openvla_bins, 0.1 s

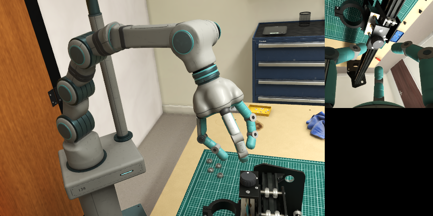R 179 100 731, 40 91 12, 79 -29 -54, 59, tips 0 -39 179, 34 20 179, -34 20 179. Camera 858, -14 -88 -46

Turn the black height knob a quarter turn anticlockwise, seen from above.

131 134 128 131 125 136 76 128 129 127 127 128 127 129 128 127
